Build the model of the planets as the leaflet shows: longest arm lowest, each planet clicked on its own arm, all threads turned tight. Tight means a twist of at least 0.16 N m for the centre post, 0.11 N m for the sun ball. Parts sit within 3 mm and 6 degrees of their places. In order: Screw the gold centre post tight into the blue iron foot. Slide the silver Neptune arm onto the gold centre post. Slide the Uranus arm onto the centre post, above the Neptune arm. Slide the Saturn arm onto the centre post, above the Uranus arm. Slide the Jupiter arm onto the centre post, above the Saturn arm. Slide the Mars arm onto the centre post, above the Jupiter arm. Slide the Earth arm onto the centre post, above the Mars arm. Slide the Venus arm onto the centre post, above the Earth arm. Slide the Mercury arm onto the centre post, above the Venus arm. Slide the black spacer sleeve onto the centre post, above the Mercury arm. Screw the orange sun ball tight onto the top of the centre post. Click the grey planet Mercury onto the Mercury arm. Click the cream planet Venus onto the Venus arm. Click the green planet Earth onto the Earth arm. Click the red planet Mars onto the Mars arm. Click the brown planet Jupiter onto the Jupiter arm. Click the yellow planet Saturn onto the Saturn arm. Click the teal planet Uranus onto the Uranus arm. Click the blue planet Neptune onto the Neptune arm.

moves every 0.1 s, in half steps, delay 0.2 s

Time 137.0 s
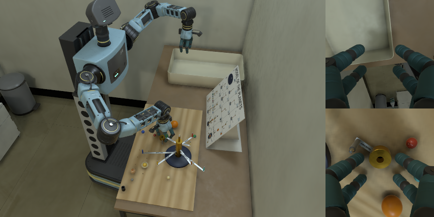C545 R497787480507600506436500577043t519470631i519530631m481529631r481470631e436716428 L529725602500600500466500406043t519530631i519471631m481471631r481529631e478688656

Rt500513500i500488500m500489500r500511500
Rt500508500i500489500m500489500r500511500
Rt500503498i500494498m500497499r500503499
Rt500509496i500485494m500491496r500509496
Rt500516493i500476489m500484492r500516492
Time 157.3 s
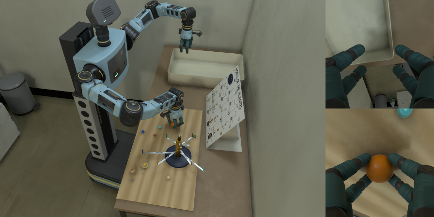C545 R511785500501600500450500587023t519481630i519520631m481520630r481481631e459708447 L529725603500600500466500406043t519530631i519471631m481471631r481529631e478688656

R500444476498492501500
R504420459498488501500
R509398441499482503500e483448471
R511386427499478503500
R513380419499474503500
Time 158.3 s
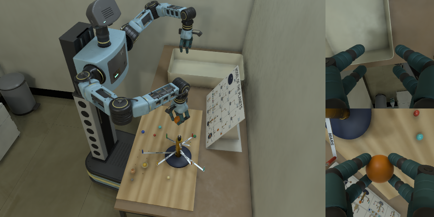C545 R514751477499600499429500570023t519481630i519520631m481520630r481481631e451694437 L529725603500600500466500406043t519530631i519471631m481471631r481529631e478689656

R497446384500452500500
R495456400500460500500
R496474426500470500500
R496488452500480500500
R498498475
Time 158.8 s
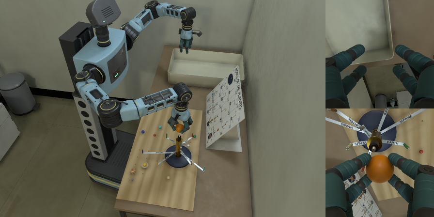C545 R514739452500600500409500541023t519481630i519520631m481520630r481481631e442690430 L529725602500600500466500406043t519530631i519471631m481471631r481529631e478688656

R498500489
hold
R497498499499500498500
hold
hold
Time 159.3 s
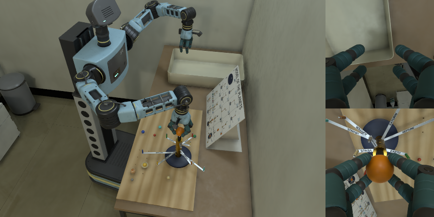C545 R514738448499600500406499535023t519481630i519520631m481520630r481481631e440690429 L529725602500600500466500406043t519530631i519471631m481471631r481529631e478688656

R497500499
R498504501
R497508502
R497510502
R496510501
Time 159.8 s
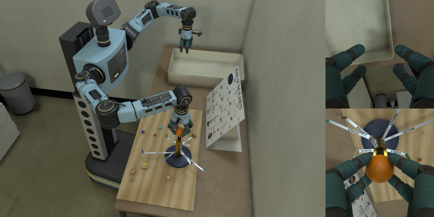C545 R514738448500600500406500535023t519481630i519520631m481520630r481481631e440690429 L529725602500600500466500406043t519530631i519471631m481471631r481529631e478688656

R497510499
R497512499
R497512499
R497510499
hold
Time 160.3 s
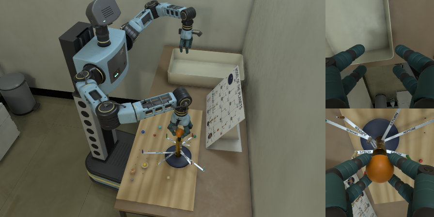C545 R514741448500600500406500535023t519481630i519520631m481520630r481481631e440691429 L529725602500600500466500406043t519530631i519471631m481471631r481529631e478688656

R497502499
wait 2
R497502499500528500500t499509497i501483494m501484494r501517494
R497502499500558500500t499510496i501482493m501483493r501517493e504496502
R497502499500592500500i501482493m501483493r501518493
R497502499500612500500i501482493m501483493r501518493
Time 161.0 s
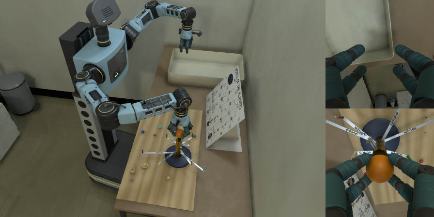C545 R514742448500600500408500538023t519481630i519519631m481520630r481481631e440692428 L529725602500600500466500406043t519530631i519471631m481471631r481529631e478688656

R497502499500626500500i501482493m501483494r501517493e501498502
R497502499500630500500t500510497i501483493m501483494r501517493
R497502499500632500500i501483493m501483494r501517493
R497502499500632500500i501483493m501484494r501517493e505492504
R497502499500632500500i501483493m501484494r501518493
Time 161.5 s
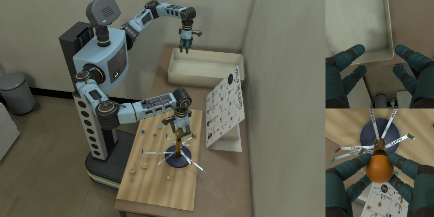C545 R514742448500600500463500593022t518480630i519519631m481519630r481481630e440691428 L529725602500600500466500406043t519530631i519471631m481471631r481529631e478688656

R497502499500630500500i501483494m501484494r501518494
R497502499502630499500i501483494m501484494r501518494
R497502499502630499500i501483494m501484494r501518494e504494502
R497502499502632499500i501483493m501484494r501518493
R497502499501632502500i501483493m501484494r501518493
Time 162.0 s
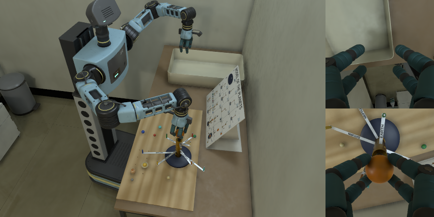C545 R514742448500600499556500583022t519480630i519519630m481519630r481481630e440690429 L529725602500600500466500406043t519530631i519471631m481471631r481529631e478689656

R497502499501632502500i501483493m501483494r501518493
R497502499500630500500i501483493m501483494r501518493
R497502499500630500500i501483493m501484494r501518493e501494502
R497502499500630500500i502483493m502484494r502518493
R497502499500630500500i502483493m502483494r502518493
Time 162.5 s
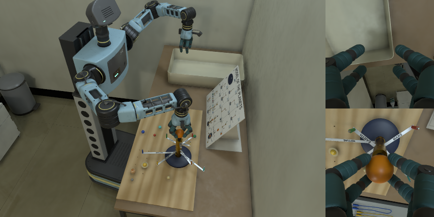C545 R514742448499600500600501500022t519480630i519519630m481519630r481481630e440689429 L529725602500600500466500406043t519530631i519471631m481471631r481529631e478688656

R498502501499630498500i502483493m502483494r502518493
R498502501499630498500i502483493m502484494r502518493e498494501
R497502499501630497500i502483493m502484494r502518493
R497502499502630499500i502483493m502483494r502518493
R497502499500630500500i502483493m502483494r502518493e501496502
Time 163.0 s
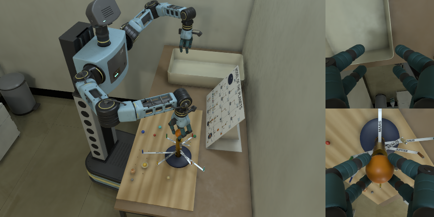C545 R514742448500600500557500418022t519480630i519519630m481519630r481481630e440688429 L529725602500600500466500406043t519530631i519471631m481471631r481529631e478688656

R498502501500632500500i502483493m502483494r502518493
R498502501500632500500i502483493m502484494r502518493
R497502499500630500500i502483493m502483494r502518493e502490503
R497502499500622500500i502482493m502483494r502517493
R497500499500586500500i502483494m502483494r502518493
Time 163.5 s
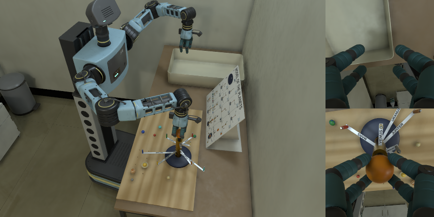C545 R514742448500600500463500407022t519481630i519519630m481519630r481481630e440687429 L529725602500600500466500406043t519530631i519471631m481471631r481529631e478688656

R497500499499546498500i502483494m502483494r502518493
Ri502483494m502483494r502517493
Ri502483493m502483494r502517493
Rt499510497i502483493m502483494r502518493
Rt499507498i501487496m501487496r501513496
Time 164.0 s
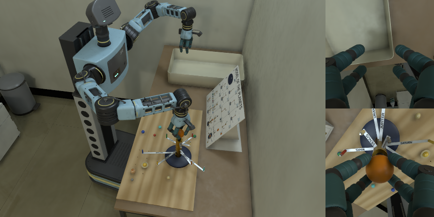C545 R514742448500600500418500442023t519481630i519519630m481519630r481481630e439686429 L529725602500600500466500406043t519530631i519471631m481471631r481529631e478688656

R498502501500496500500t500503500i501495499m501496499r501505499
R498502501500490500500t500499500i500501500m500501500r500499500
R497502499500470500500t500497500i500503500m500503500r500497500
R497502499500446500500t500495500i500505500m500505500r500495500
R497502499500414500500t500493500i500507500m500507500r500492500
R497500499500390500500t500494500i500506500r500493500
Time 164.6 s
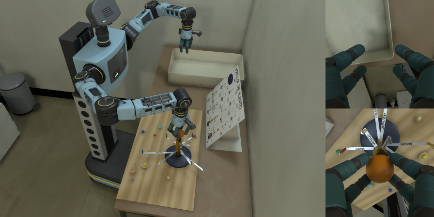C545 R514742448500600500424500435028t519478630i519522631m481522630r481478631e440686429 L529725602500600500466500406043t519530631i519471631m481471631r481529631e478688656

R497498499500374500500t500497500i500503500r500496500e504500502
R497498499500370500500r500499500
R498498501500368500500
R498500501500368500500
R499500498500368500500
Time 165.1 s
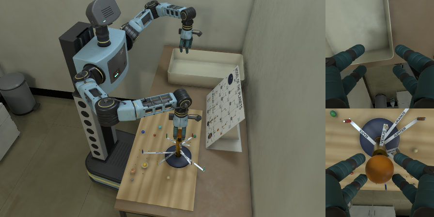C545 R514742448500600500499500400040t519472630i519528631m481528631r481472631e440687429 L529725602500600500466500406043t519530631i519471631m481471631r481529631e478688656

R497500499500370500500e503504501
R497498499502370499500
R497498499502370499500
R497500499500370500500
R497500499500370500500e504502502
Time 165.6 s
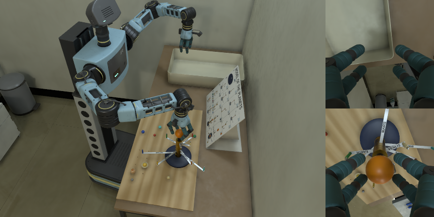C545 R514742448500600500582500443040t519472630i519528631m481528631r481472631e440688429 L529725602500600500466500406043t519530631i519471631m481471631r481529631e478688656

R497500499500368500500
R497498499500368500500
R497500499500368500500
R497500499500370500500e507502503
R497498499500370500500
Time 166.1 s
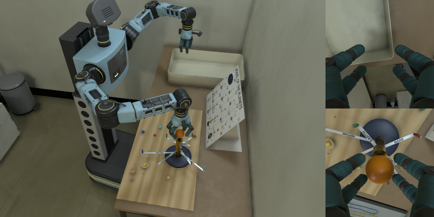C545 R514742448500600500593500537040t519472630i519528631m481528631r481472631e440689429 L529725602500600500466500406043t519530631i519471631m481471631r481529631e478688656

R498498501500370500500
R498498501500368500500
R497500499500368500500e504502502
R497500499500368500500
R497500499499370498500
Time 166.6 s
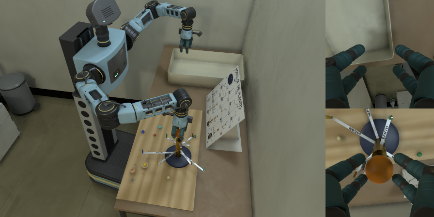C545 R514742448500600500521500598040t519472630i519528631m481528631r481472631e440691429 L529725602500600500466500406043t519530631i519471631m481471631r481529631e478688656

R498500501499370498500
R497500499499370498500e503502501
R497498499500370500500
R497498499500368500500
R497498499500368500500e504502502
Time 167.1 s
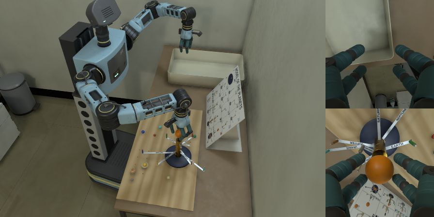C545 R514743448500600500430500572040t519472630i519528631m481528631r481472631e440692428 L529725602500600500466500406043t519530631i519471631m481471631r481529631e478688656

R497500499500376500500
R497500499500414500500
R498498501500454500500
hold
hold
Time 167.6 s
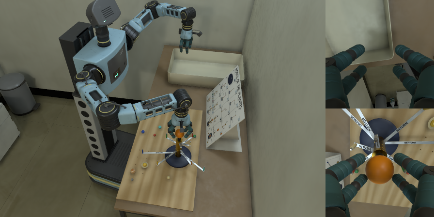C545 R514743448500600500400500495040t519472630i519528631m481528631r481472631e440692429 L529725602500600500466500406043t519530631i519471631m481471631r481529631e478689656

R497500499
Rt500504500i500495500m500496500r500505500
R497500499500504500500t500504500
R497500499500506500500t500504500
R497498499500510500500t500503500i500495500m500496500r500504500
R497498499499516498500t500503500i500495500r500504500
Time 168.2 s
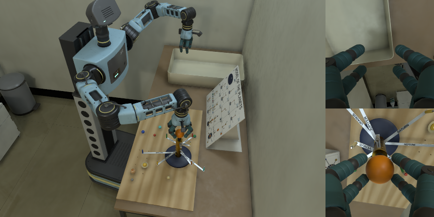C545 R514742448499600500400499492032t519475630i519524631m481525630r481476631e440692429 L529725602500600500466500406043t519530631i519471631m481471631r481529631e478688656

R497498499499540498500t500503500i500499500m500496500r500504500
R497500499500568500500t500499501i500501500m500496501r500499500e501494502
R497500499500598500500i500498500m500500501r500501500
R497500499500616500500t500504499i500490497m500494498r500509498
R497500499500626500500t500510497i500483495m500486495r500516495
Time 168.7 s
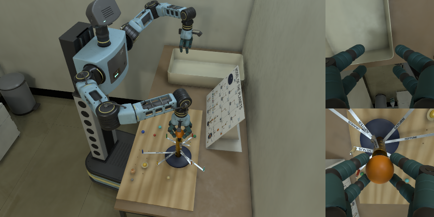C545 R514743448500600500402500520029t519477631i519523631m481522631r481478631e440692428 L529725602500600500466500406043t519530631i519471631m481471631r481529631e478688656

R497498499500628500500t500513496i500480493m500481493r500520493e501496502
R497498499500630500500i500481493m500483494
R497498499500628500500t500510497r500519493
R497498499500628500500e498494501
R497498499500628500500
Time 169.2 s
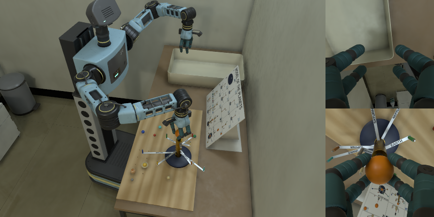C545 R514743448500600500458500591023t519480630i519519631m481519630r481481631e440691429 L529725602500600500466500406043t519530631i519471631m481471631r481529631e478688656

R497498499500630500500
R497498499500630500500
R497498499500630500500e498494501
R497498499500628500500
R497498499499628498500
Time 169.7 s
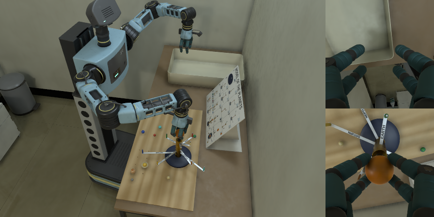C545 R514743448499600500551500586023t519480630i519519631m481519630r481481631e440691429 L529725602500600500466500406043t519530631i519471631m481471631r481529631e477688656

R497498499499628498500
R497498499500630500500e498494501
R497496499502630499500
R497496499500630500500
R497498499500628500500
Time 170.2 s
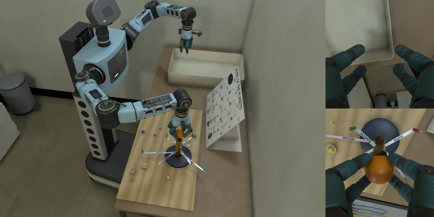C545 R514743448500600500600500507023t519480630i519519631m481519630r481481631e440690429 L529725602500600500466500406043t519530631i519471631m481471631r481529631e477688656

R498498501500628500500e502494503
R498498501499628498500
R498498501499630498500
R497498499500630500500
R497498499500630500500e501494502
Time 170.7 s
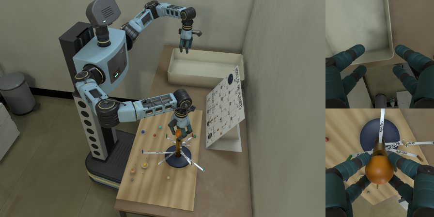C545 R514743448500600500563500422022t519480630i519519631m481519630r481481631e440688429 L529725602500600500466500406043t519530631i519471631m481471631r481529631e478688656

R498498501500628500500
R498498501500628500500
R498498501500628500500e502492503
R497498499500630500500
R498498501500622500500
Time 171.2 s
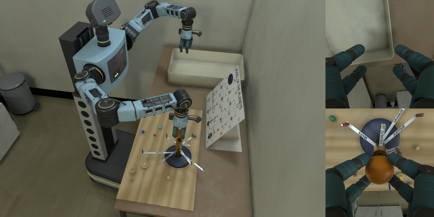C545 R514743448500600500471500404022t519480630i519519631m481519630r481481631e440688429 L529725602500600500466500406043t519530631i519471631m481471631r481529631e478688656

R498496501500586500500
R498496501500544500500
hold
hold
hold
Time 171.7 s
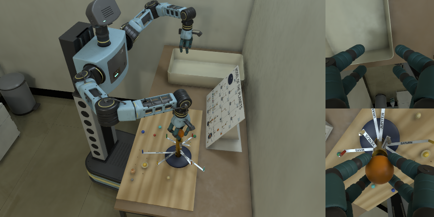C545 R514743448500600500418500443022t519480630i519519631m481519630r481481631e440687429 L529725602500600500466500406043t519530631i519471631m481471631r481529631e478688656

R497498499500496500500t500507498i500486495m500488496r500514495
R497498499500490500500t500502500i500495499m500496499r500505499
R497498499500470500500t500499500i500501500m500501500r500499500
R498498501500446500500t500497500i500503500m500503500r500497500e502496503
R498498501500414500500t500495500i500505500m500505500r500495500
R497498499500390500500t500493500i500507500m500507500r500493500
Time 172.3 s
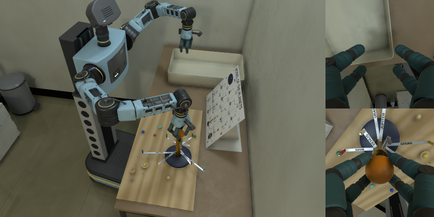C545 R514743448500600500422500438025t519479631i519520631m481520631r481479631e440687429 L529725602500600500466500406043t519530631i519471631m481471631r481529631e477688656

R497500499500376500500i500507500m500507500
R497500499500370500500i500504500e503504501
R497500499500368500500i500501500m500502500r500499500
R497498499500368500500
R497500499500370500500m500499500
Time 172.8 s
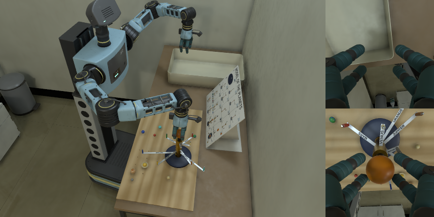C545 R514743448500600500488500401040t519472631i519529631m481528631r481472631e440688429 L529725602500600500466500406043t519530631i519471631m481471631r481529631e478688656

R497498499502370499500t499500501e503504501
R497500499502370499500
R497498499500368500500
R497500499500368500500
R497498499500368500500e504500502
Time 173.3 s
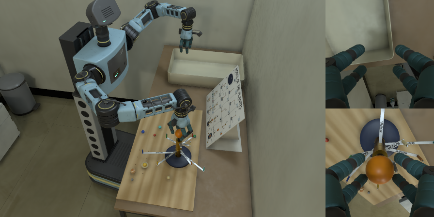C545 R514743448500600500576500435041t519472631i519528631m481528631r481472631e440688429 L529725602500600500466500406043t519530631i519471631m481471631r481529631e478688656

R499500498500370500500
R497498499500370500500
R498498501500370500500
R497500499500368500500
R497500499500368500500e507502503
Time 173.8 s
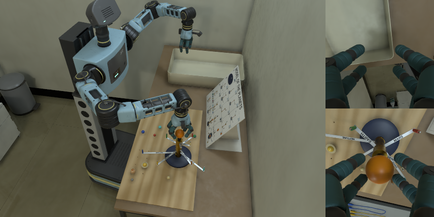C545 R514743448500600500596500527040t518472631i519528631m481528631r481472631e440689429 L529725602500600500466500406043t519530631i519471631m481471631r481529631e478688656

R497500499500368500500
R497498499500370500500
R497498499500370500500
R497500499500370500500e507502503
R498500501500368500500
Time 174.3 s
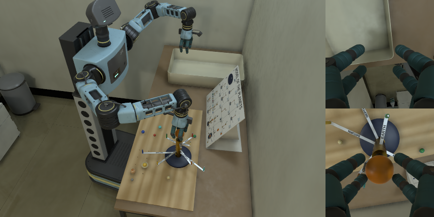C545 R514743448500600500531500595040t518472631i519528631m481528631r481472631e440691429 L529725602500600500466500406043t519530631i519471631m481471631r481529631e478688656

R498500501499368498500
R498498501499368498500e500502500
R497498499500368500500
R497498499500370500500
R497500499500370500500
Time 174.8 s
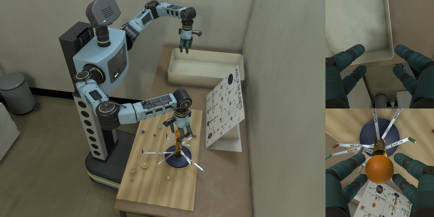C545 R514743448500600500438500578040t518472631i519528631m481528631r481472631e440691429 L529725602500600500466500406043t519530631i519471631m481471631r481529631e478688656

R497500499500376500500e501498502
R497500499500412500500
R497498499
hold
hold
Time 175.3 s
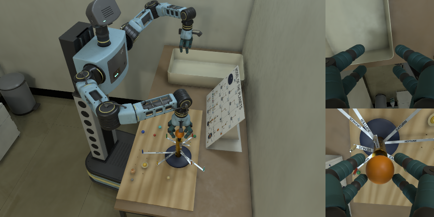C545 R514743448499600500400499498040t518472631i519528631m481528631r481472631e440692429 L529725602500600500466500406043t519530631i519471631m481471631r481529631e478688656

hold
Rt500506500i500495500m500495501r500505500
R497500499500504500500
R497500499500508500500t500506500i500495500m500495500r500505500
R497498499500516500500t500506500i500495500m500494500r500505500
R497498499499540498500t500504500i500495500m500494500r500505500
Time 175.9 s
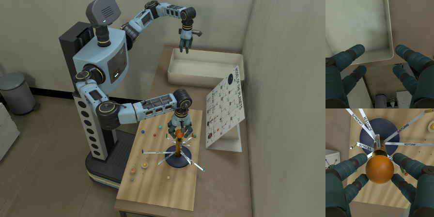C545 R514743448500600500400500493033t518476632i519525631m481525631r481475631e440691429 L529725602500600500466500406043t519530631i519471631m481471631r481529631e478688656

R497498499499570498500t500500499i500495500m500494500r500505500
R497500499500598500500t500505498i500495498m500494498r500505498
R497500499500616500500t500511496i500488496m500488495r500512496
R498500501500624500500t500515495i500482493m500481492r500519492e501498502
R498498501500628500500t500514495i500481492m500481492r500519492
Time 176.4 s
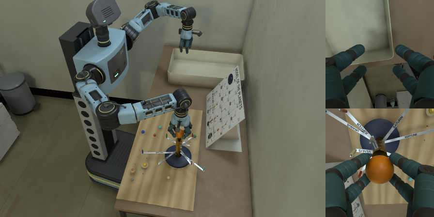C545 R514743448500600500404500529026t518478631i519521631m481521632r481479632e440692428 L529725602500600500466500406043t519530631i519471631m481471631r481529631e478688656

R497496499500628500500i500481493e502488503
R497496499500630500500r500518493
R498496501500630500500
R498496501500630500500t500512496
R498496501499628498500
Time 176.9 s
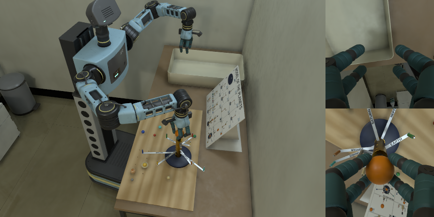C545 R514743448499600500467500594022t519481630i519520631m481519631r481481630e440691429 L529725602500600500466500406043t519530631i519471631m481471631r481529631e478689656

R497496499499628498500e504494502
R497496499499628498500
R497496499502628499500
R498496501502628499500e501494502
R498496501500628500500
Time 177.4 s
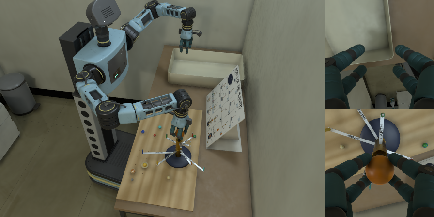C545 R514743448500600500559500581022t519481630i519520631m481519631r481481630e440690429 L529725602500600500466500406043t519530631i519471631m481471631r481529631e478688656

R498496501500630500500
R498496501500630500500
R497496499500630500500e501494502
R497496499500628500500
R498496501500628500500
